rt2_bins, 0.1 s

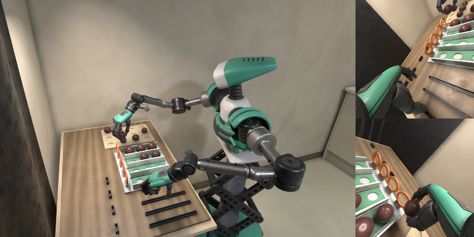R 641 -68 990, 14 11 -98, 73 66 18, 42, tips 15 17 124, 24 74 125, 6 74 125, -10 42 57, -22 41 51. L 465 378 978, 9 -3 -100, -94 34 -10, 71, tips 14 -4 125, 24 -90 126, 7 -89 125, -10 -40 66, -21 -39 59. Base. Camera 501 1096 1681, -13 -88 -45, -99 12 4

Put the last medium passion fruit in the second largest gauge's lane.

0 119 143 128 128 128 135 182 128 128 128 128 128 128 128 128 128 128 128 128 128 128 128 128 128 128 128 128 128 67 128 128 128 128 128 128 128 128 128 128 128 128 128 128 128 128 128 128
